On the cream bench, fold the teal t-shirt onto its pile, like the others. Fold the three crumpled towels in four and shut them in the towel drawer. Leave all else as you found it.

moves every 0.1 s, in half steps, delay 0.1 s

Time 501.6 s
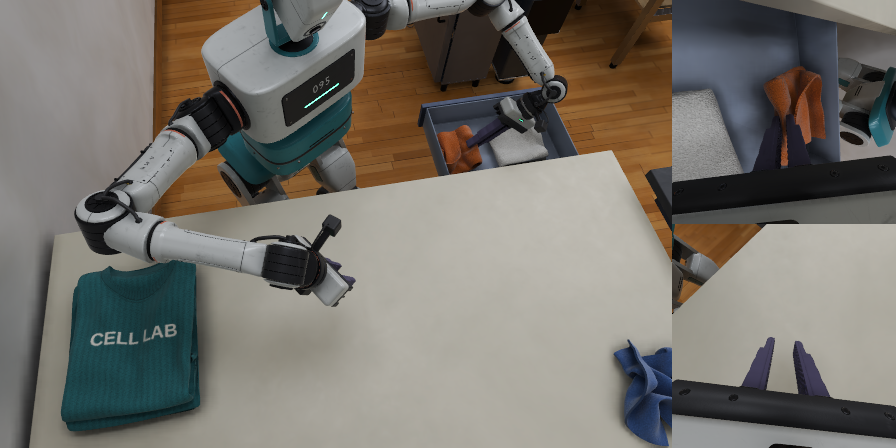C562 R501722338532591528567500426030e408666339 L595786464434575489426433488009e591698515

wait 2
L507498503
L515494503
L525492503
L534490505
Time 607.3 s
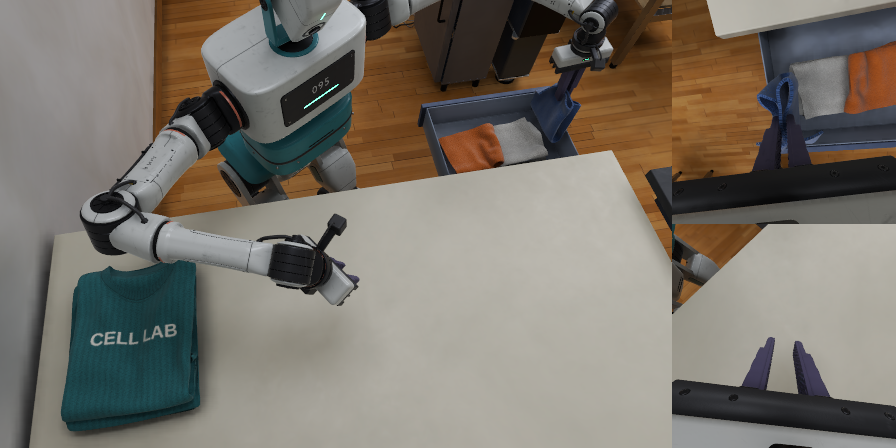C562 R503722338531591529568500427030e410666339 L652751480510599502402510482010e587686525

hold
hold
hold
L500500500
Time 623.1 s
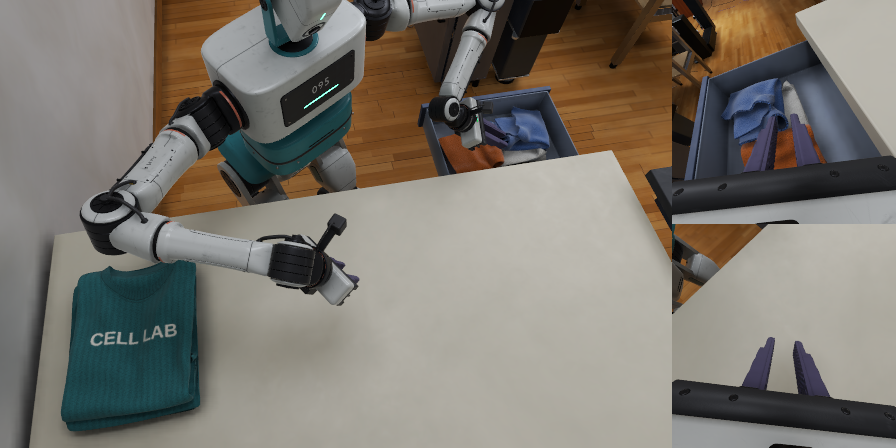C562 R503722338531591529568500427030e410666339 L616775460576564513507511401022e591702514

L501514496482484493500e504506481
L506512499491492496500
L506512501
L504508501500500500500
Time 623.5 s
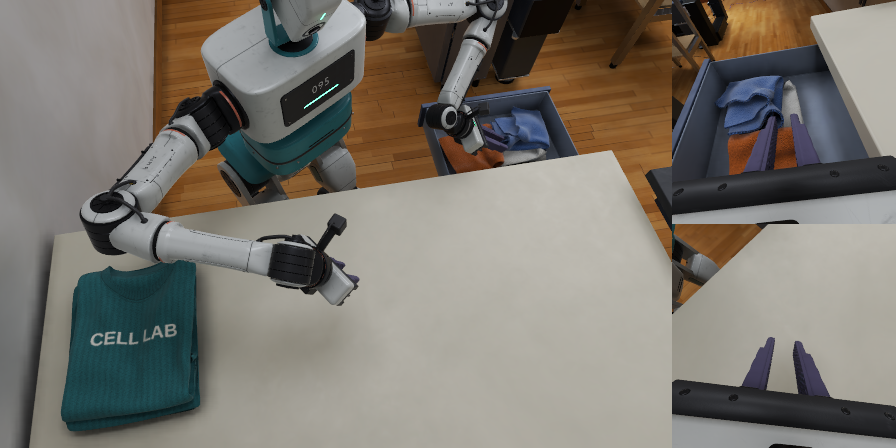C562 R503722338531591529568500427030e410665339 L617777459578561514517500401022e592703511

hold
L500500500
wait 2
L502502502
L506506501
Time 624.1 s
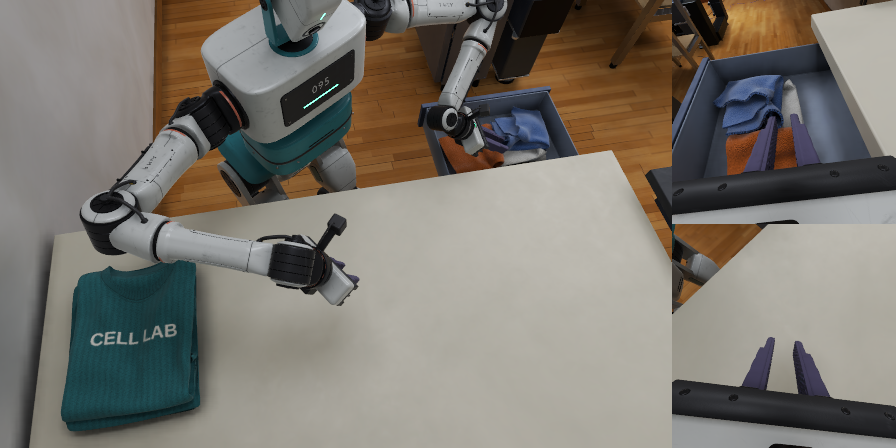C562 R503722338531591529568500427030e410666339 L617779459578561514517500401022e592704511

L513510502
L515514503
L517514505
L517514505
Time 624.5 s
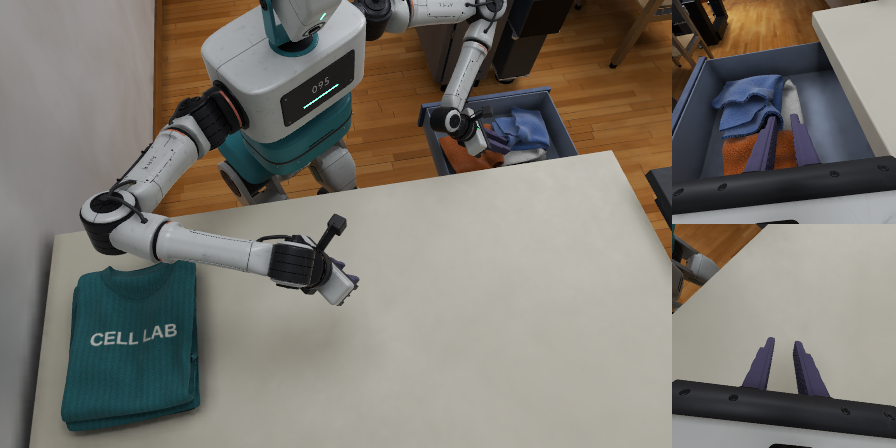C562 R503722338531591529568500427030e410666339 L620781460578561514517500402022e591704512

L515514503
L515514503
L513512502
L509508502
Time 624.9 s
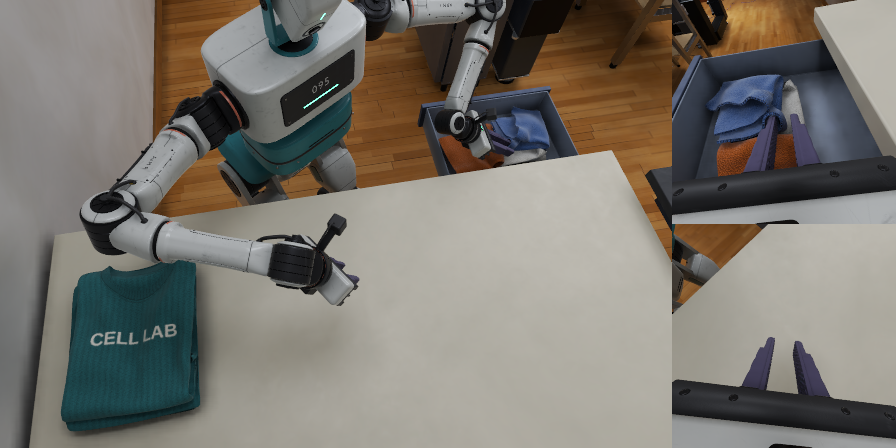C562 R503722338531591529568500427030e410666339 L624784460578561514517500402022e591704512

hold
hold
L500500500
hold
L500500500500500500490
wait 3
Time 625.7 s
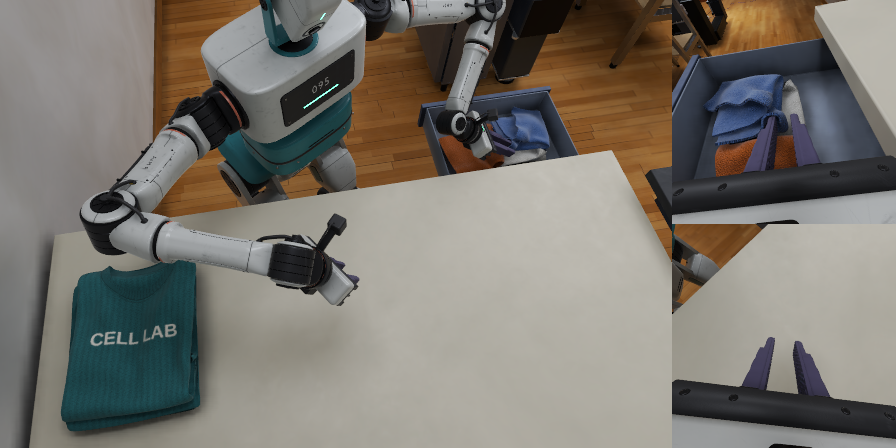C562 R503722338531591529568500427030e410666339 L624784460578561514517500401013e591704512

L502500500498500500494
L502500500498500500494
L500500500
hold
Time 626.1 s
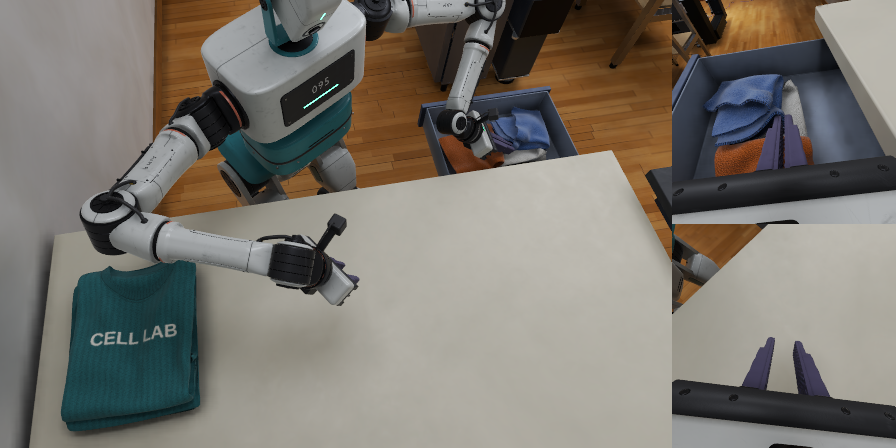C562 R503722338531591529568500427030e410666339 L624784460578562513517500401004e591704513

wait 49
L500498498
L499496496
L500494492
L500494490
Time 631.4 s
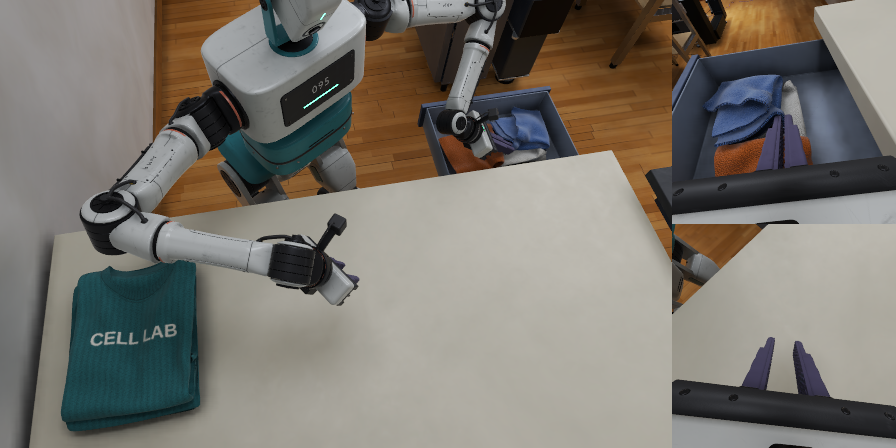C562 R503722338531591529568500427030e410666339 L624784459578562513517500401004e591704512

L500494490
L502496489
L502498489
L500500488
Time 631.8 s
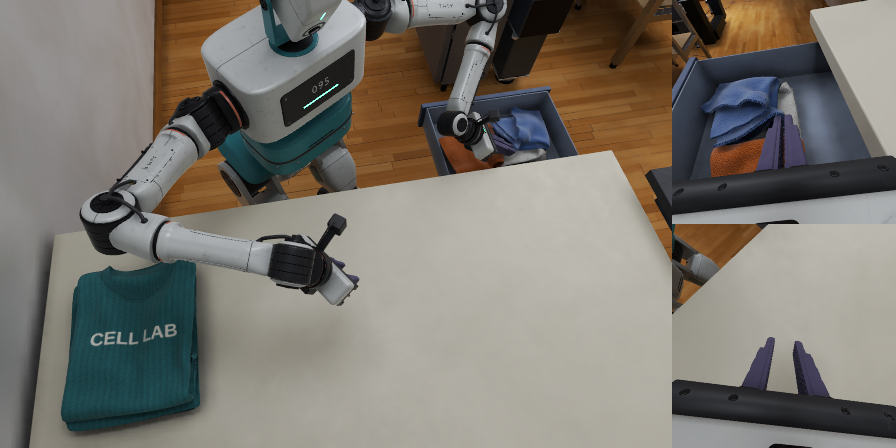C562 R503722338531591529568500427030e410666339 L624783457578562513517500401004e592704511

L500500488
L500500488
L500500490
L501500494
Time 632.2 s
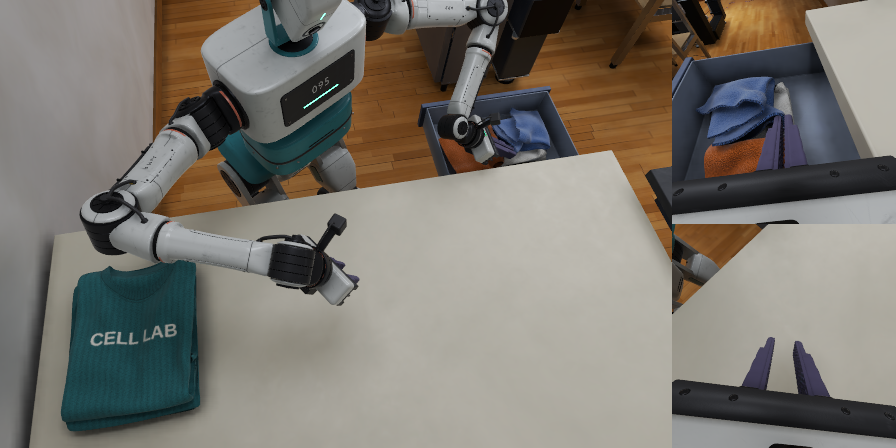C562 R503722338531591529568500427030e410666339 L624783455578562513517500401004e592705508

hold
L500500498
hold
hold
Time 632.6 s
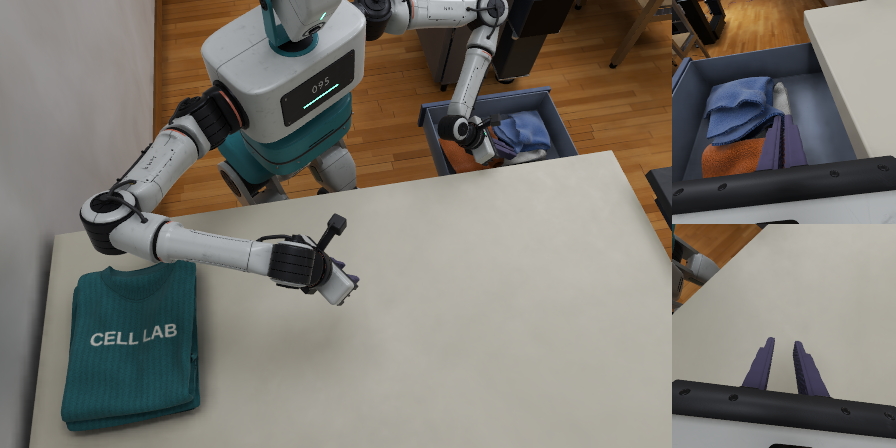C562 R503722338531591529568500427030e410666339 L624783454578562513517500401004e592705508

hold
hold
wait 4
L500500500496496499500
L500500500489490498500
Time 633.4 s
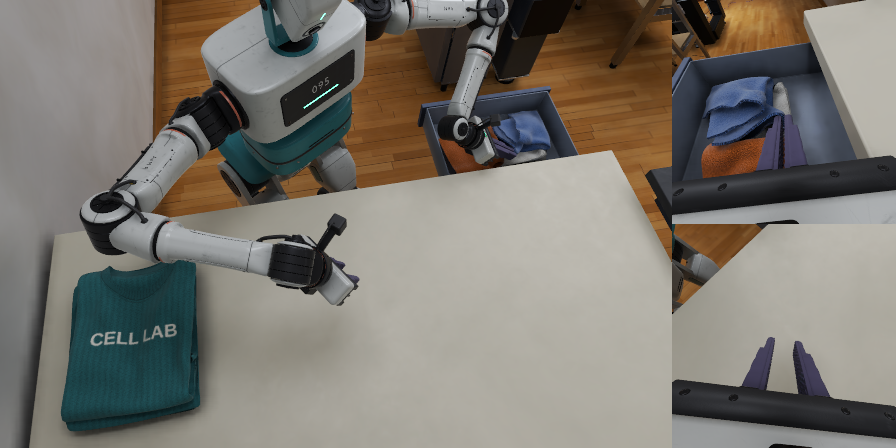C562 R503722338531591529568500427030e410666339 L624783454578562513518499402004e592705508

L500500498483486497500
L501502496479482496500
L501502496476480495500
L499502496474480495500
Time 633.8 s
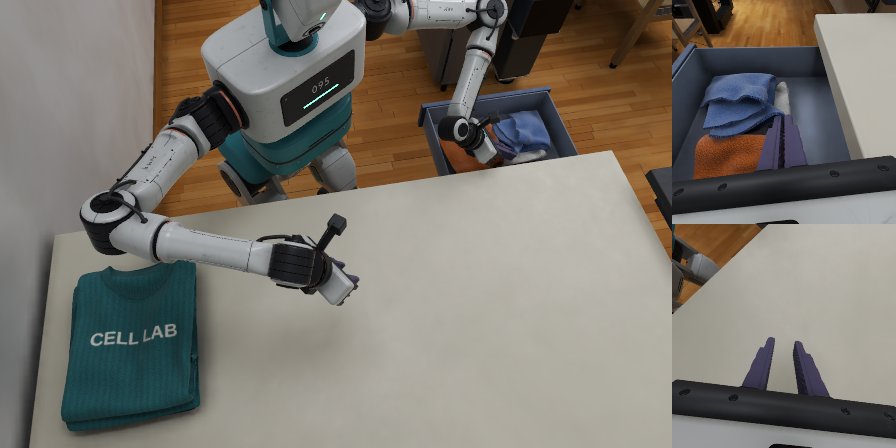C562 R503722338531591529568500427030e410666339 L624783453578561514531483406004e592707507

L500502498474482495500
L500500498474482495500
L500502498475480497500
L502502498477480497500
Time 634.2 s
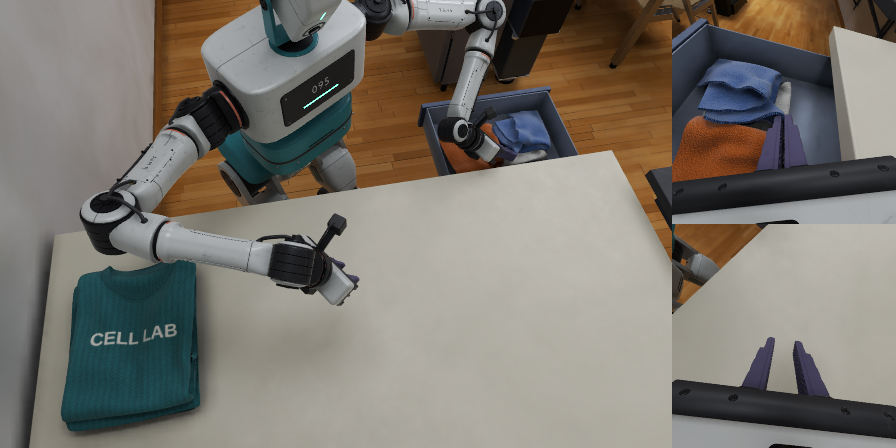C562 R503722338531591529568500427030e410666339 L624783453578562513541466415004e592708508

L500500498481484498500e501500494
L500500498487490497510
L500500498494496499500
hold
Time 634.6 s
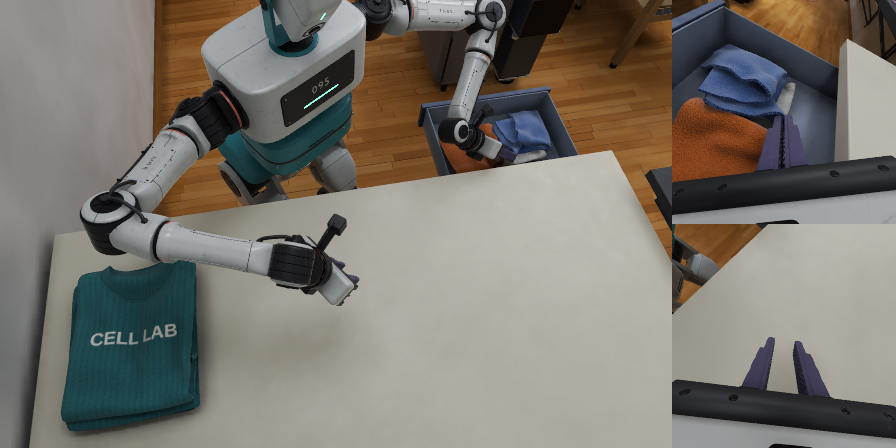C562 R503722338531591529568500427030e410666339 L624784453578561514549455425004e592709508

L500500500500500500500
hold
hold
hold
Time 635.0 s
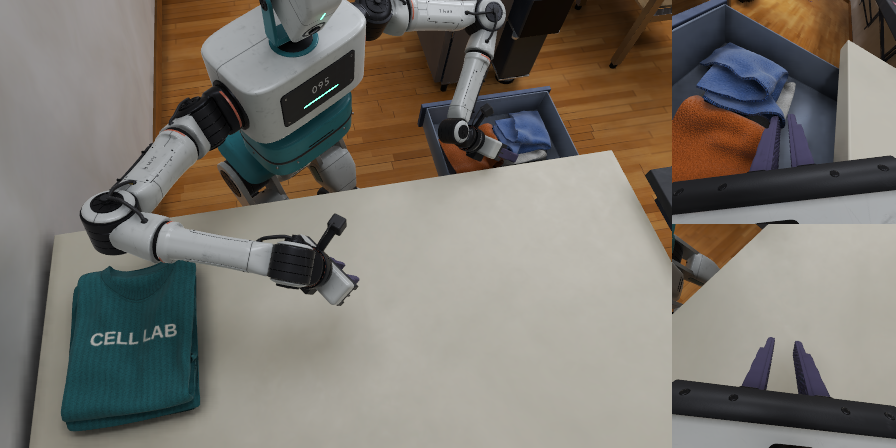C562 R503722338531591529568500427030e410666339 L624784453577562514549455425014e592709508

hold
L498500500
L493494497502502500500
L487490497504504501500
L481484496504504501500
L476480495506506501500
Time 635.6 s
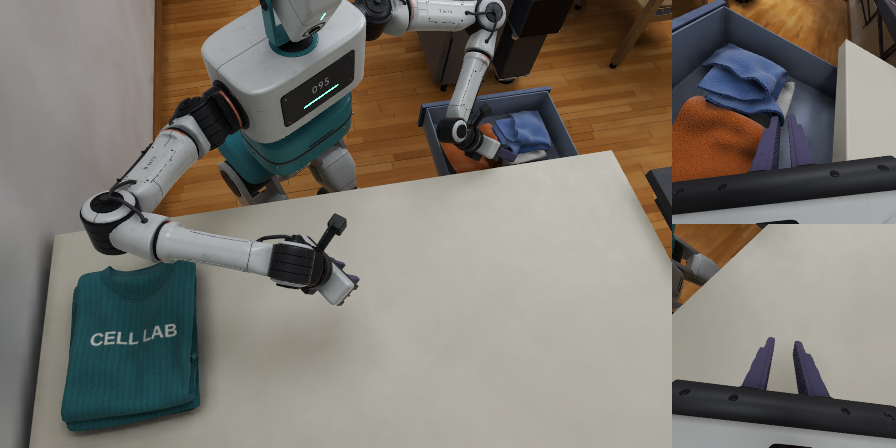C562 R503722338531591529568500427030e410666339 L622782452577562514548457424014e592708507

L479478496513508502500
L486480501517512503500
L491482504521518504500
L493482507527520505503
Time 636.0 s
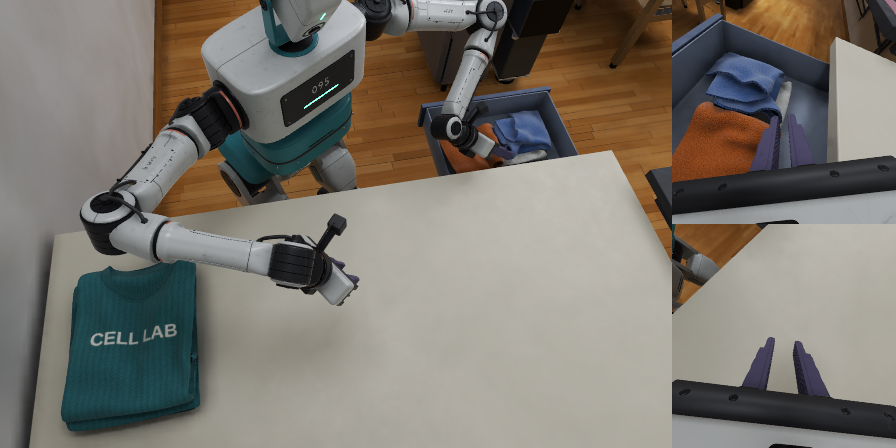C562 R503722338531591529568500427030e410666339 L618777452578562513540468414014e592707507

L496482509529522504500
L495484507527522505504
L496486509528522507500
L496488509530522506500
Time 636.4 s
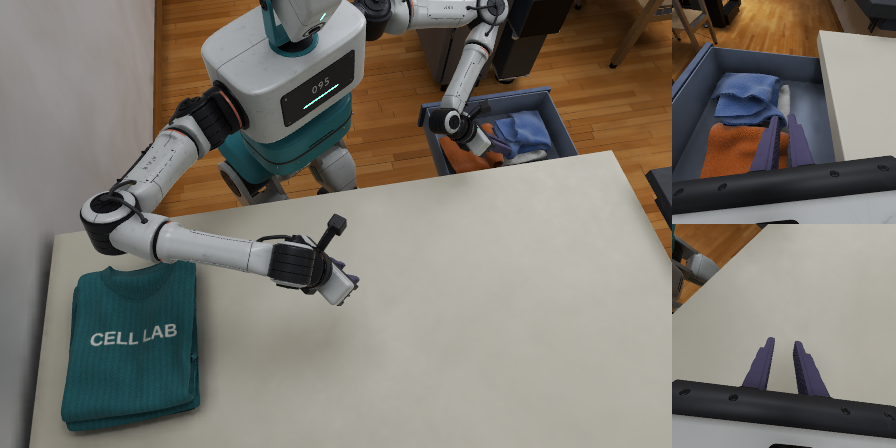C562 R503722338531591529568500427030e410666339 L617773454577562514525490404018e592704509

L496488509529522504500
L496490509527524505503
L498492509527524505500e501482504
L498496509528522507500e500486502
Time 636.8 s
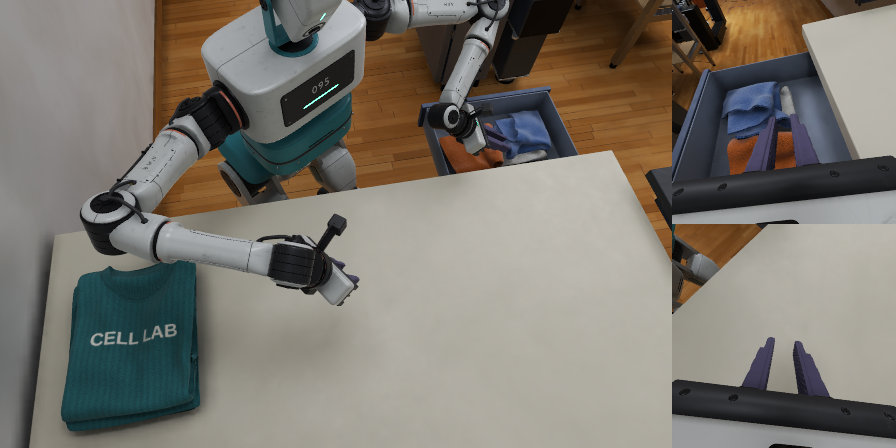C562 R503722338531591529568500427030e410666339 L616771456578562513510509401021e592701510

L497498507526522507500e500488508
L498498509526524507500
L498496509528524507500
L500498510528524507500
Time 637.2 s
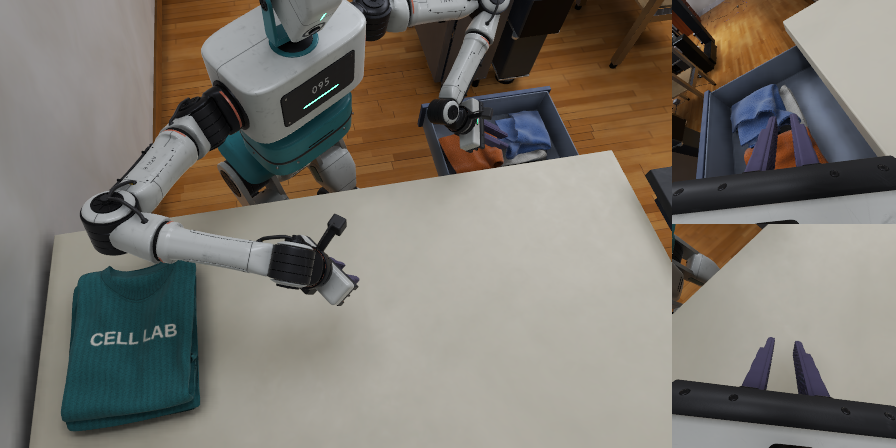C562 R503722338531591529568500427030e410666339 L615771458577563513491530405021e592699512

L500498510526524507500
L500498510526524509503
L502500510526524509500
L504498509526524507500
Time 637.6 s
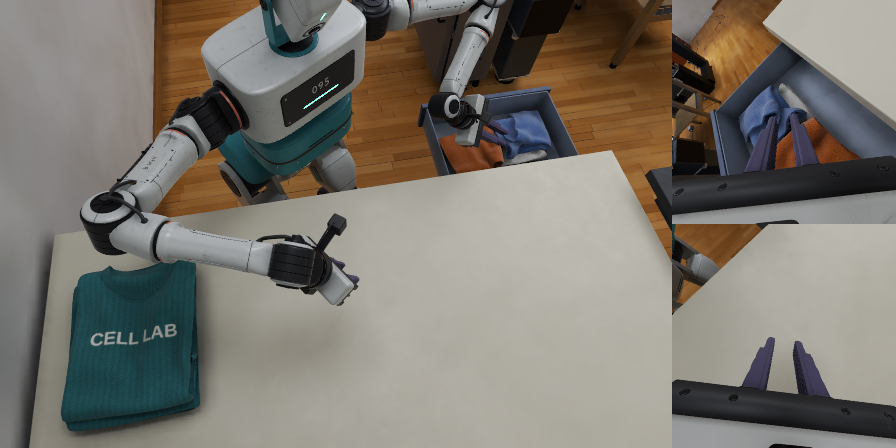C562 R503722338531591529568500427030e410666339 L615770460575565512472548417021e591697516

L504498511526524507500
L504498511526524507500
L504500511528524507500
L504500511528524507500
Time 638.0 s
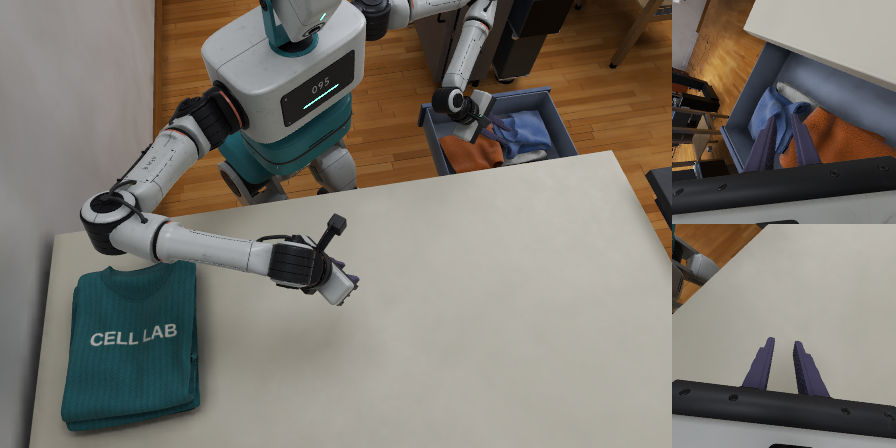C562 R503722338531591529568500427030e410666339 L616770462574566511455561435024e590695520

L507500513526524507500
L507500513526524507503
L507500513526524507500
L509500513526524507500
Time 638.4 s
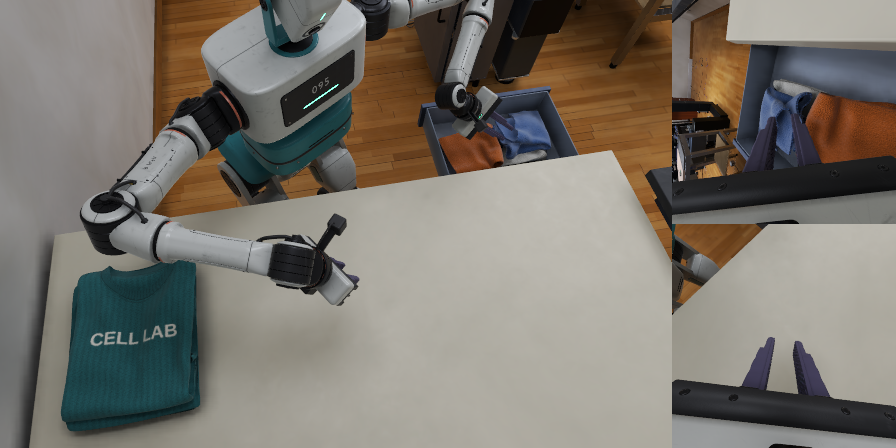C562 R503722338531591529568500427030e410666339 L618770465573568511441570458024e588694524

L509500513526522507500
L506500511524520505500
L506500509517516505500
L506500507513512503500
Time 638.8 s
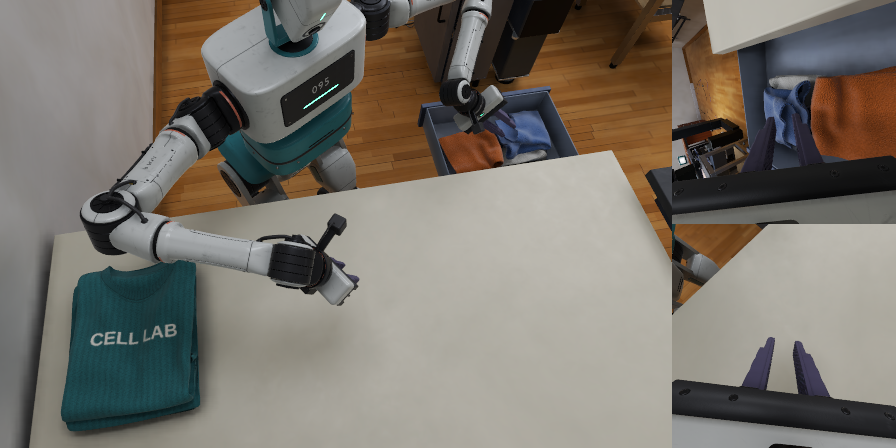C562 R503722338531591529568500427030e410666339 L619770467571569512433572482027e586694527

hold
hold
L500500500500500500500
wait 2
L502502502
L505506503
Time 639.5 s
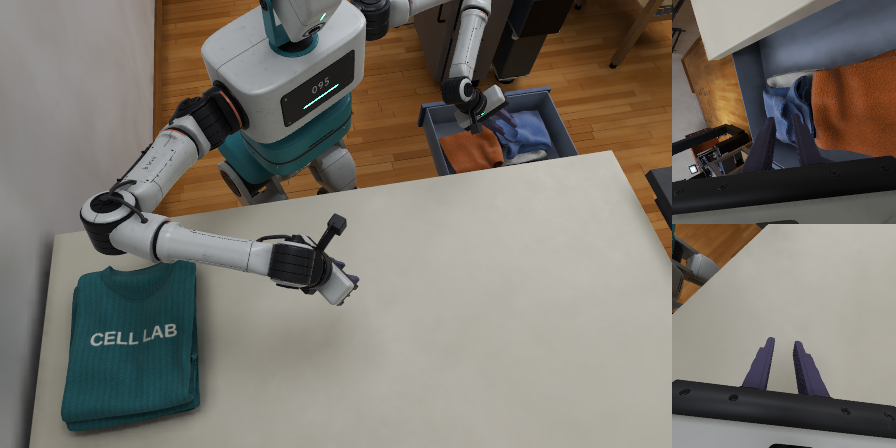C562 R503722338531591529568500427030e410666339 L620770468571569512432572488027e586694528

L507510503502500498500
L507512503501500496500
L509514504
L511514506499500496500
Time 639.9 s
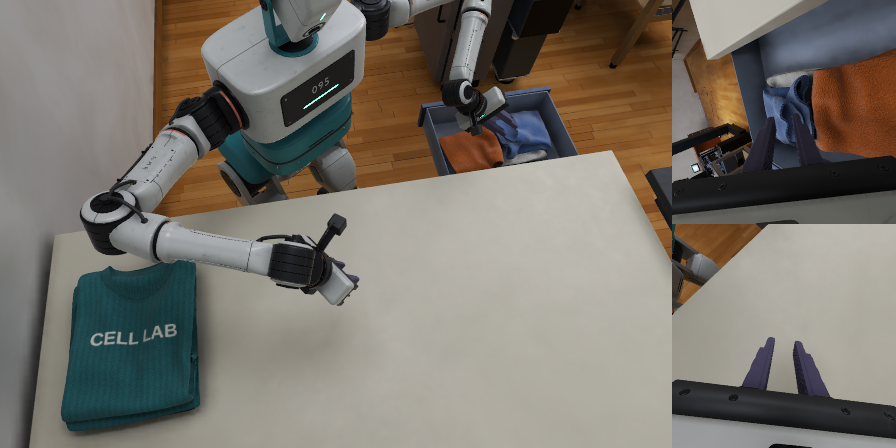C562 R503722338531591529568500427030e410666339 L621772469572568513433573488027e586694527

L511514506501500496500
L511512504501500496500
L511512504
L513512505500500498500
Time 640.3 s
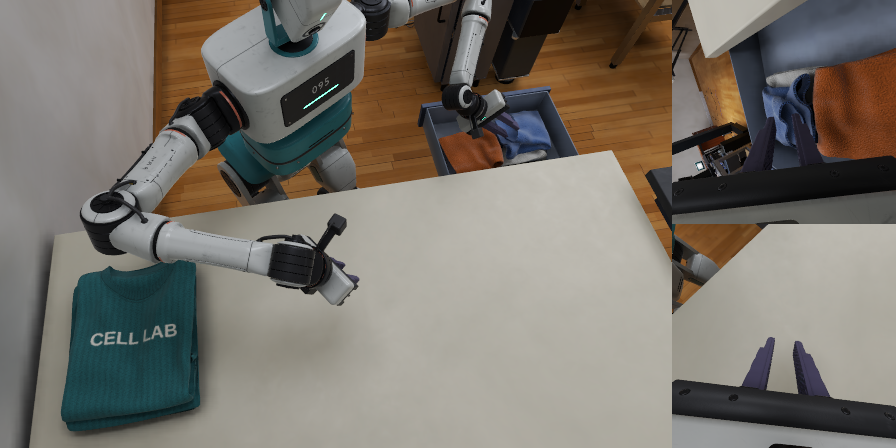C562 R503722338531591529568500427030e410666339 L624776470574566513435575488027e587695526

L513510505501500496500
L513510505
L515510505
L515508505
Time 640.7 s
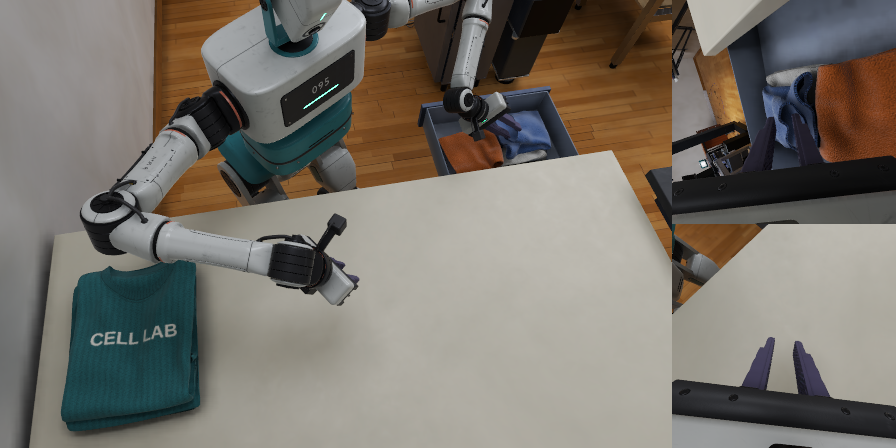C562 R503722338531591529568500427030e410666339 L627778471575564514437577489027e587696526

L513508505
L516506507
L516504507
L515504505
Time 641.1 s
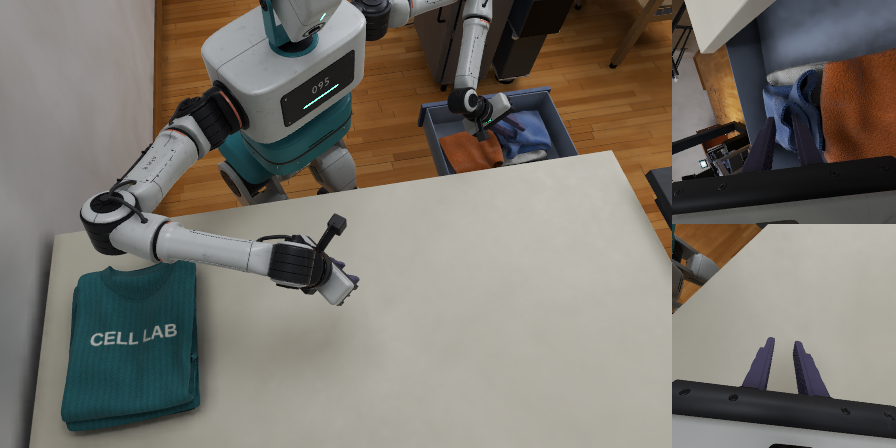C562 R503722338531591529568500427030e410666339 L631779472575564514437577489027e586696527

L516504507
L516502507
L516500507
L515500505
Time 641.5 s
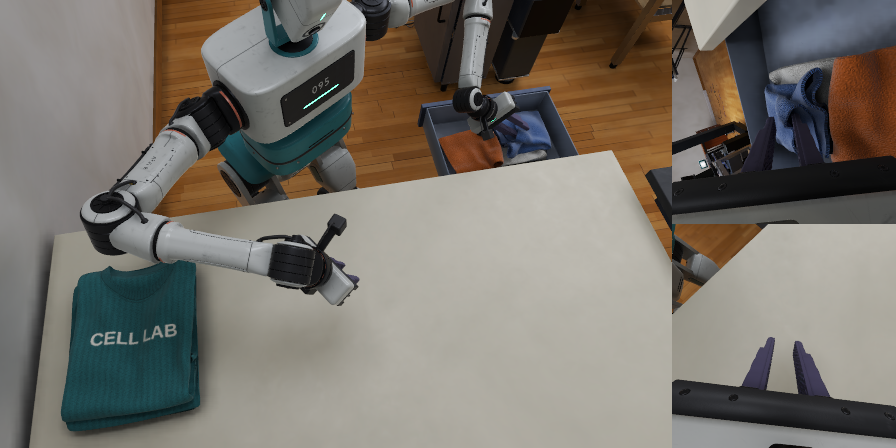C562 R503722338531591529568500427030e410666339 L634780474575564514437577489027e586696528

L513502503
L509500504
L505500503
hold
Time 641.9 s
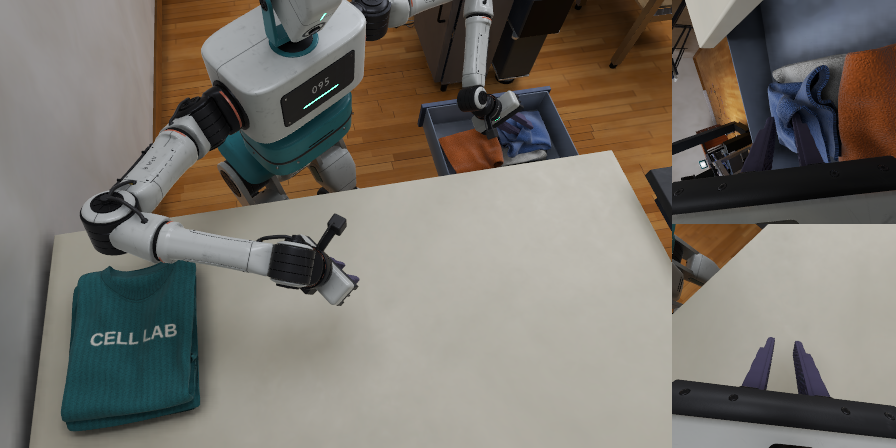C562 R503722338531591529568500427030e410666339 L636780475575564514437577489027e585696529

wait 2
L498502500500500500492
L494504499500500500483
L494506499
L496506499500500500483
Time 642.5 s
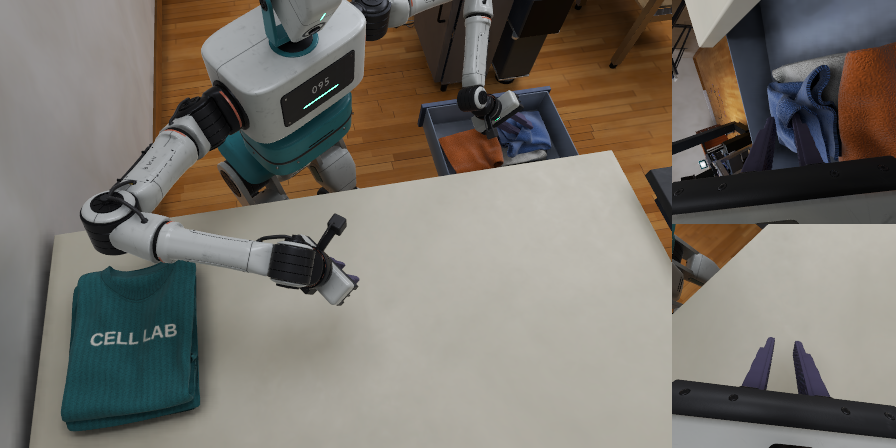C562 R503722338531591529568500427030e410666339 L636781475575564514437577489009e586696528

L496506499
L494504499
L496502499
hold
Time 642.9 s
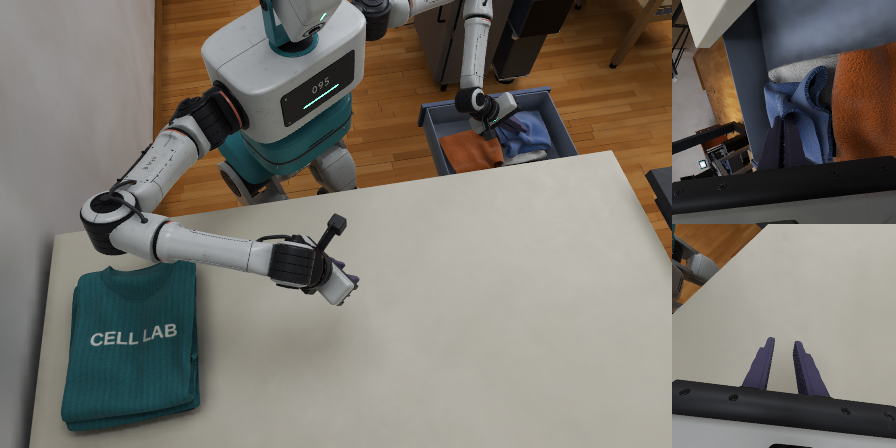C562 R503722338531591529568500427030e410666339 L635782475575564514437577489003e586696528

hold
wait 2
L498498498
L497494496
L495490495
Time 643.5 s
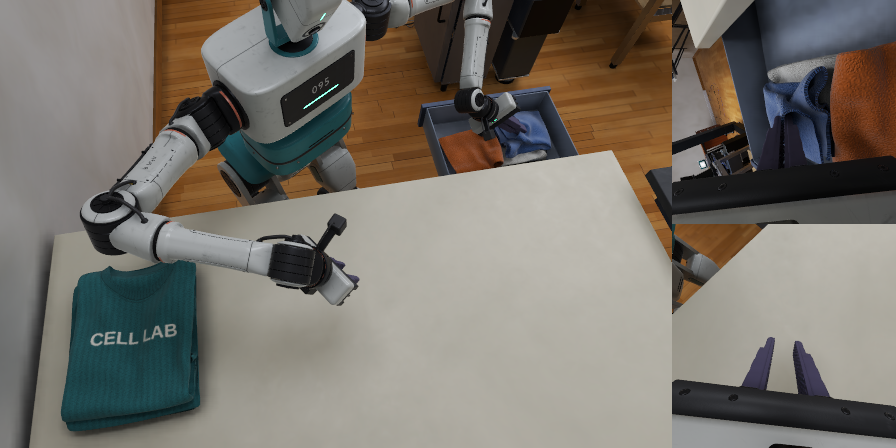C562 R503722338531591529568500427030e410666339 L634781474575564514437576489003e586696528

L493488493
L492488491
L492488489500502500500
L493490487504504501500
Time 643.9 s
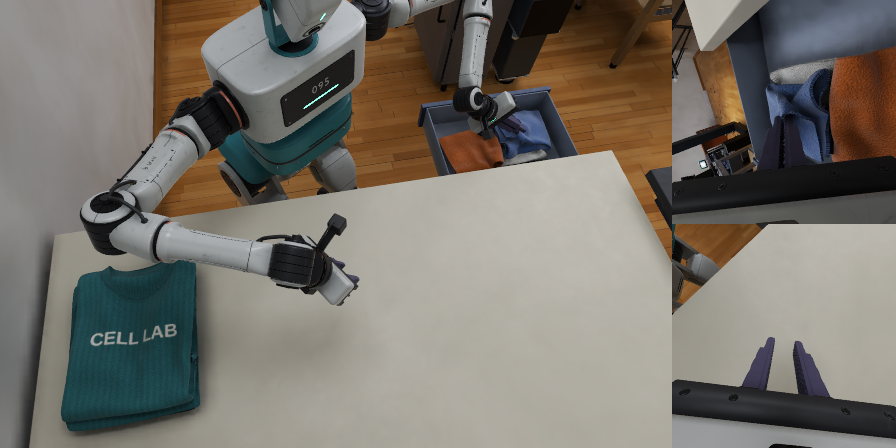C562 R503722338531591529568500427030e410666339 L633779472575564513436576489003e586696528

L493492487506504501500
L493494485506506501500
L493494483506506501500
L494494481508506500500
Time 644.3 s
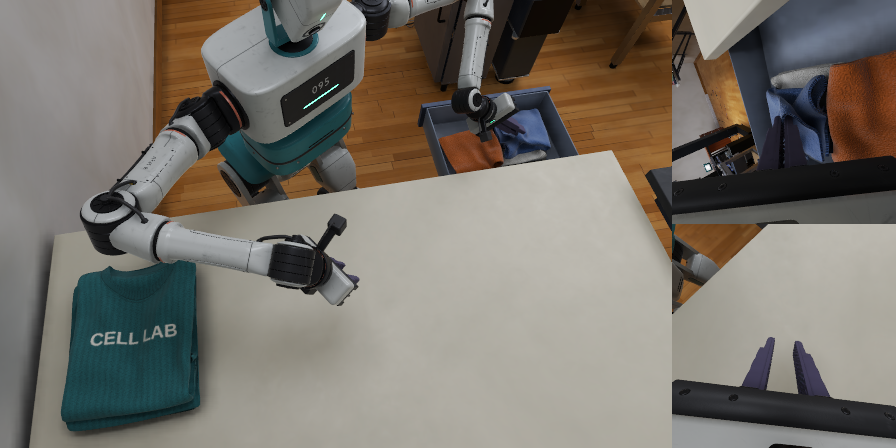C562 R503722338531591529568500427030e410666339 L631777470575564513436576495003e587696525

L494496481509506502500
L494498483509508502500
L496500482511510502500
L496500482513510502500
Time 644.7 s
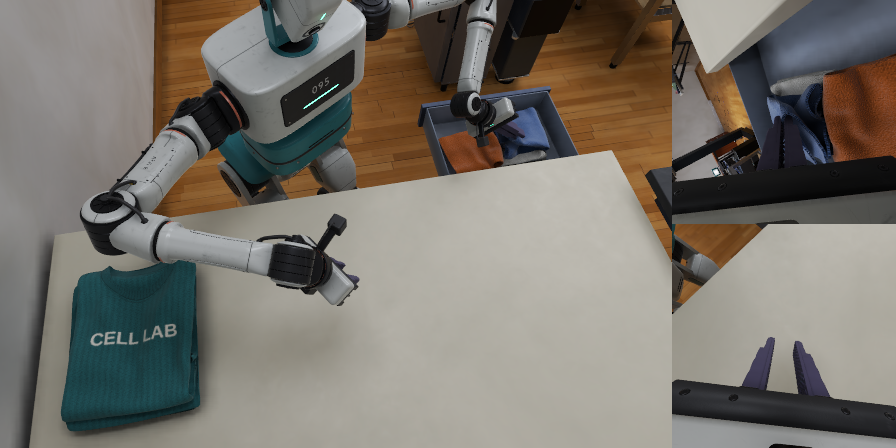C562 R503722338531591529568500427030e410666339 L630776466575564513435576503003e589696521

L498500482513512503500
L499500484515512503500
L499502484513512502500
L500502488511510502500
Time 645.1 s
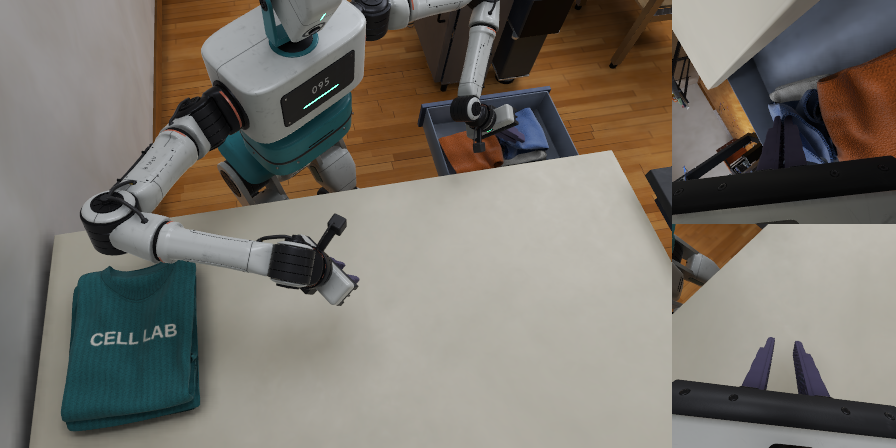C562 R503722338531591529568500427030e410666339 L629776462575564514434573517003e591696516

L500502492507508503500
L499500494504504501500
hold
L500500500
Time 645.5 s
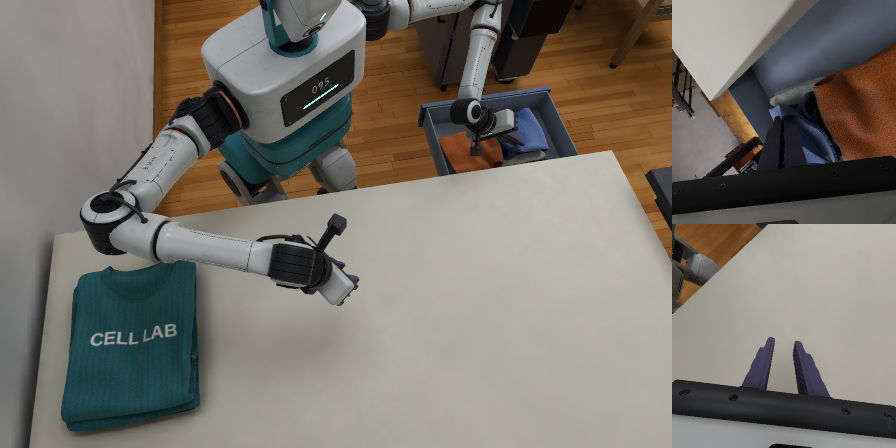C562 R503722338531591529568500427030e410666339 L629777460575564513435572524003e591696515

hold
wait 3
L498502500
L498504498
L495506497502502500500
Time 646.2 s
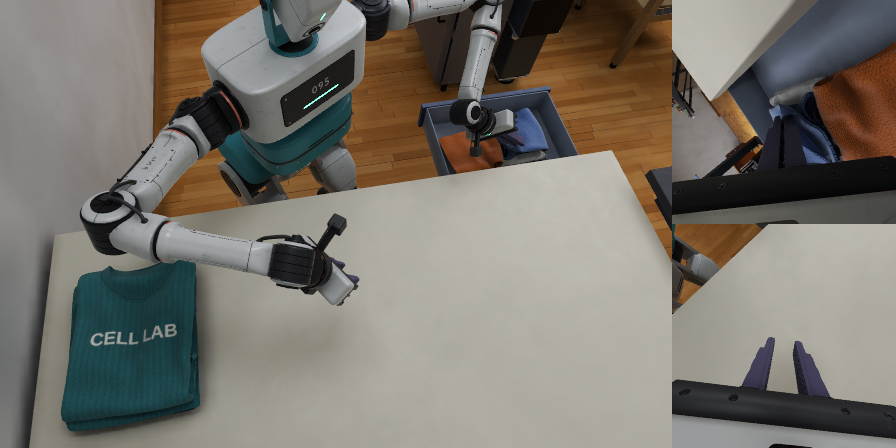C562 R503722338531591529568500427030e410666339 L629777460575564513435572523003e591696515

L495508497
L493508497502502502500
L493508497502502502500
L496506499502502502500
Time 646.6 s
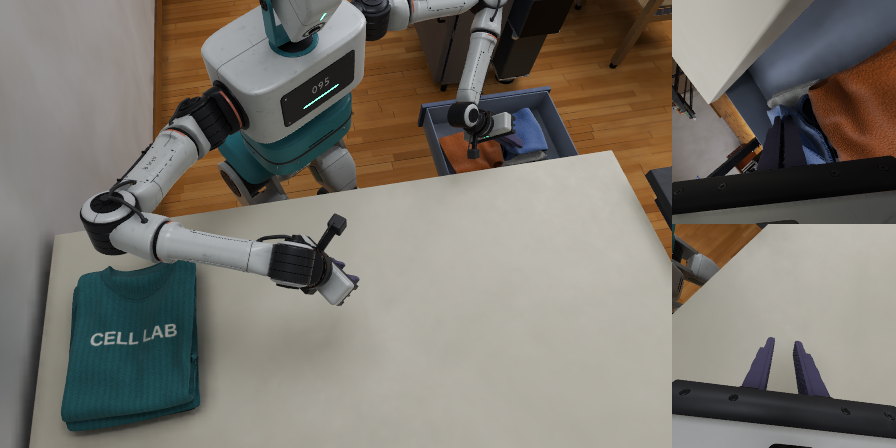C562 R503722338531591529568500427030e410666339 L628779459575564513435571526003e592697513

L498504498502502500513
L500500498
L504496497500500500500
L505494497
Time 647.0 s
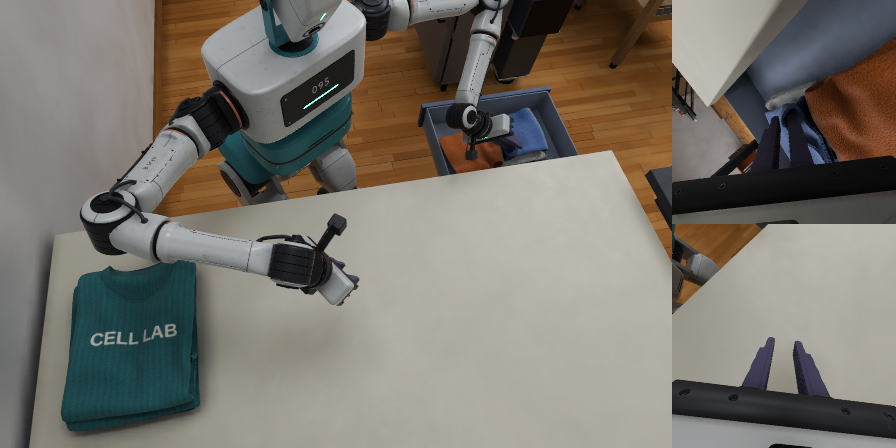C562 R503722338531591529568500427030e410666339 L628779459576564513435571527016e592697513

L504496499
L502498500
L500498500
L493498497
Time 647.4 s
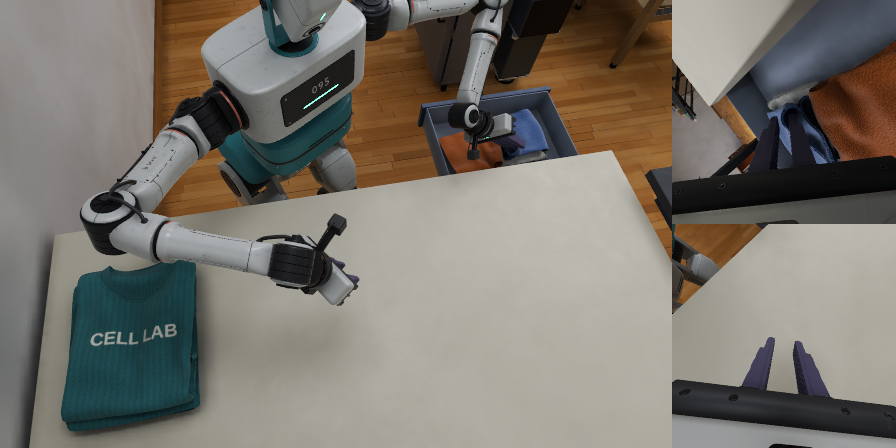C562 R503722338531591529568500427030e410666339 L628778459575564513435571526016e592696513

L485498495
L474494495
L471492496e504494489
L471488498497496505500
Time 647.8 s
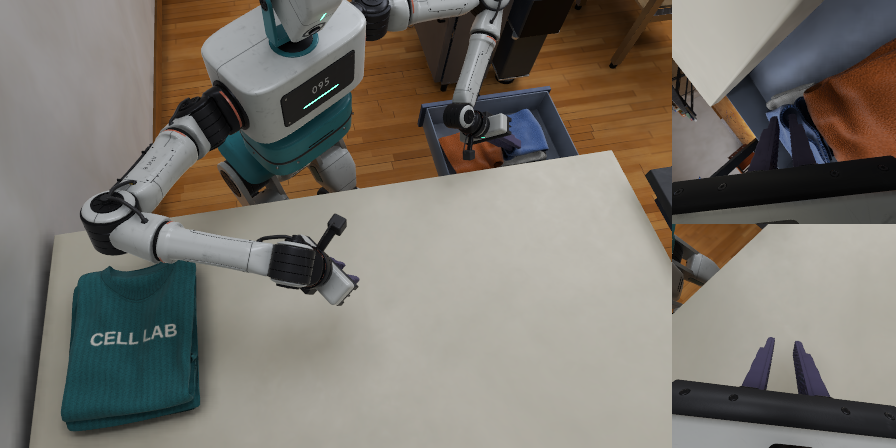C562 R503722338531591529568500427030e410665339 L623777458575564513435571527016e593696511

L474484501491492508500
L475478507488490513500
L476474511485488515500
L478472515485486515500
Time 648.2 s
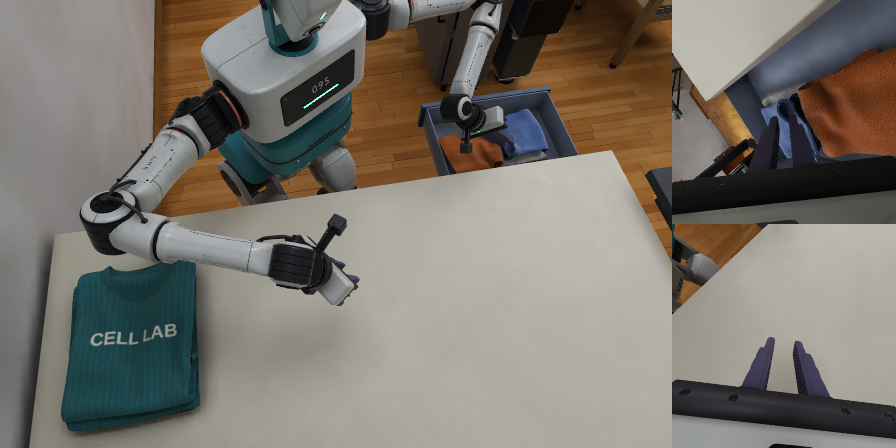C562 R503722338531591529568500427030e410665339 L618772459568572512427567515016e591694517

L481470516485486515500
L483470518487488515500
L486472521489490515503
L488472523491490514500
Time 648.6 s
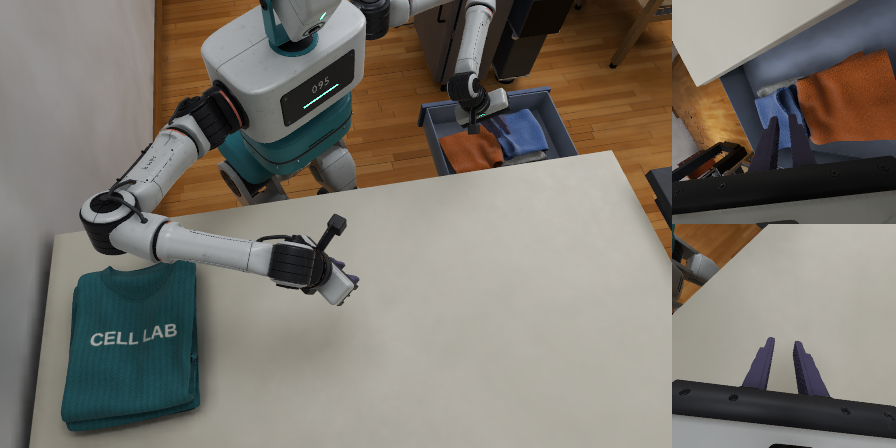C562 R503722338531591529568500427030e410665339 L614766463558581510419559502016e586692528

L488472521493492514505
L490474520495492513500
L490474522495492513506
L491474524495492513500
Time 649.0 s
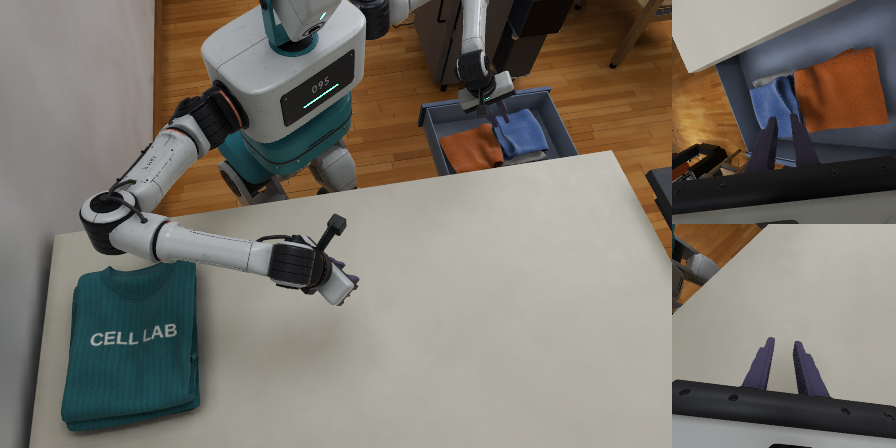C562 R503722338531591529568500427030e410665339 L611760468549587509413550493023e580692537

L489474525495492513500
L490476522495492513500
L492478522494492511500
L493482518496494509500
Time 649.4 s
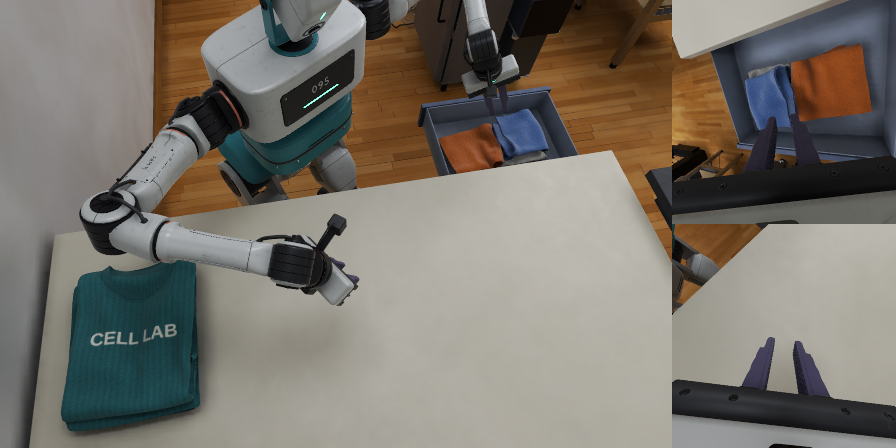C562 R503722338531591529568500427030e410665339 L609754473540592507410540486023e575693543

L495486513497496507503
hold
hold
hold
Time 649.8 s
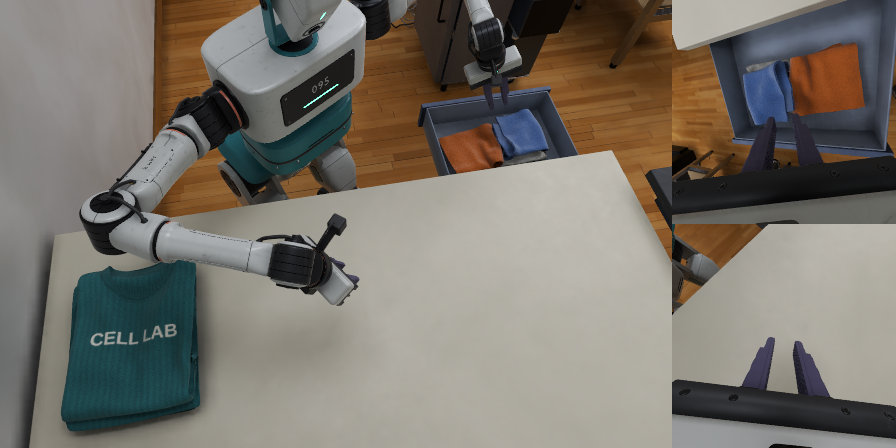C562 R503722338531591529568500427030e410665339 L608752475537593507409537484026e573693545

hold
hold
L505500503498494500500
L509500504495486503500
L514502507493478504500
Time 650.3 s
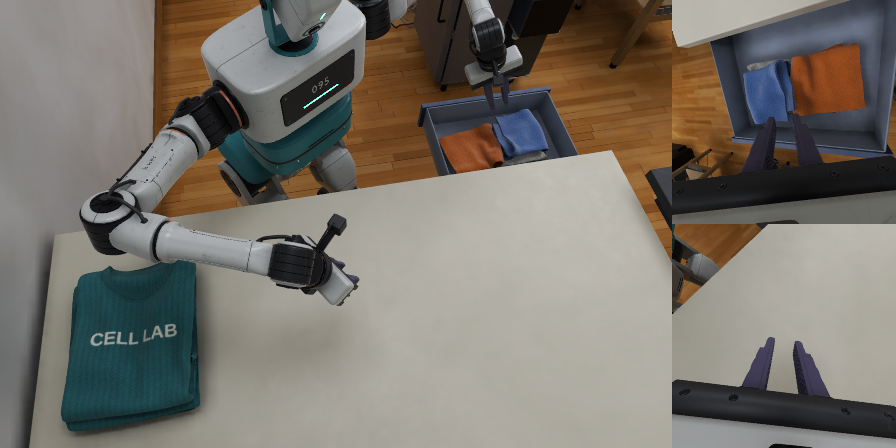C562 R503722338531591529568500427030e410665339 L610752476535593507410535476026e573693545

L518502509491474504500
L518502509489470506500
L518502509489468506500
L520502508491468504500
